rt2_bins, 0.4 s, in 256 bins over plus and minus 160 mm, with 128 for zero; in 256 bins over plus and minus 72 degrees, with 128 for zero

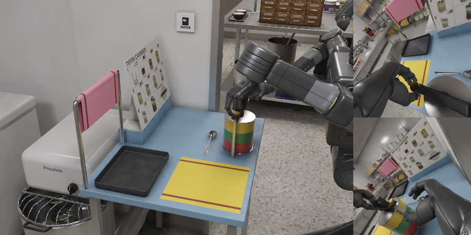R 363 -198 988, 13 97 -21, 99 -13 0, 40, tips 15 20 124, 24 75 125, 6 74 125, -10 41 66, -21 39 59. L 393 31 1019, 0 0 -100, -77 -64 0, 20, tips 15 -27 124, 24 -63 126, 6 -62 125, -10 -41 64, -21 -39 58. Base. Camera 234 1314 1642, 26 -85 -45, -96 -29 0

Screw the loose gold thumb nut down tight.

0 128 128 128 128 128 128 149 128 128 128 128 128 128 128 128 128 128 128 128 128 128 128 129 128 128 128 128 82 243 128 129 128 127 129 127 128 129 127 128 128 127 128 127 126 128 128 128
